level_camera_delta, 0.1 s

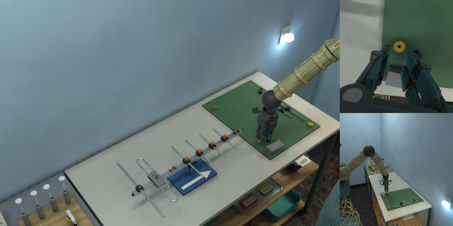R 446 1360 1352, 0 100 0, 88 0 48, 30. Base. Camera 2231, 0 67 75, 100 0 0

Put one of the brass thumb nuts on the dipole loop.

R498510500500513500497 B500500500
